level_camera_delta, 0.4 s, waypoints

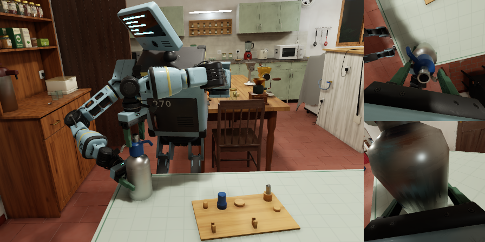R -187 546 890, 81 30 -50, -53 0 -85, 96. L -192 367 892, 0 100 1, -49 1 -87, 68. Base. Camera 610, -1 31 95, 100 4 0

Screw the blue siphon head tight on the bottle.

R500500500500499500484 L500525501500470500475 B500500500
